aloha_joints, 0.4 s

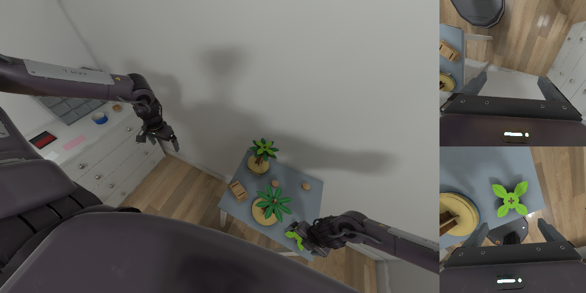R joints 70 63 -124 110 -41 -24 -22, 292 -288 99, -1 0 -100, -49 -87 0, 106. L joints -42 121 18 108 -56 13 128, 428 388 318, 0 0 -100, 0 100 0, 110. Torso joints 902. Base. Camera 126 24 845, 57 19 -80, 32 -95 0
[-0.730, 2.117, 0.312, 1.887, -0.983, 0.233, 2.241, 1.00, 1.216, 1.103, -2.170, 1.921, -0.723, -0.425, -0.384, 0.96, 0.902, 0.000, 0.000, 0.000]

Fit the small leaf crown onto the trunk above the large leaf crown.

[-0.726, 2.116, 0.312, 1.888, -0.986, 0.235, 2.240, 1.00, 1.143, 1.086, -2.129, 1.873, -0.689, -0.431, -0.415, 0.96, 0.901, 0.000, 0.000, 0.000]
